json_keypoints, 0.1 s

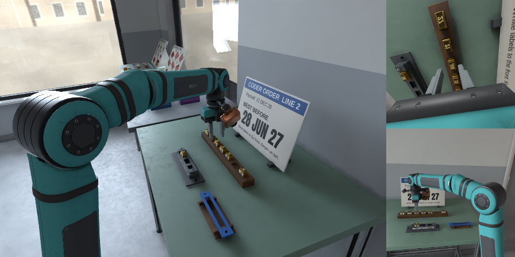R 545 475 78, 0 -1 -100, 99 12 -1, 36. Camera 316 -306 524, 15 88 -45, 98 -21 -7
{"arm": {"points": [545.6, 475.6, 197.5, 517.1, 471.5, 77.7, 573.0, 478.0, 77.4]}}

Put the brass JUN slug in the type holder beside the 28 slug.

{"arm": {"points": [549.1, 476.9, 191.5, 521.3, 472.8, 71.5, 577.2, 479.3, 71.5]}}
